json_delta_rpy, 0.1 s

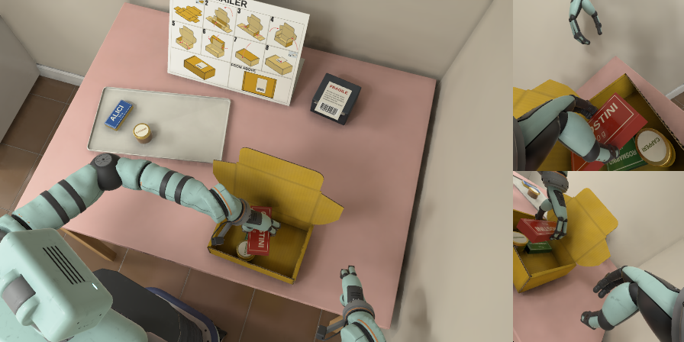R 427 -451 963, 15 7 -99, 90 39 16, 35, tips 13 16 104, 17 63 105, 3 63 105. L 463 -201 896, -1 1 -100, -44 90 1, 52, tips 13 -8 105, 18 -72 105, 3 -73 105. Base. Camera 186 -351 2080, 33 19 -93, 49 -87 0

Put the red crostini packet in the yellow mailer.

{"left": {"position": {"x": 2.8, "y": -14.0, "z": -0.4}, "rotation": {"roll": -0.1, "pitch": -0.1, "yaw": -4.0}, "grip": 0.46}}
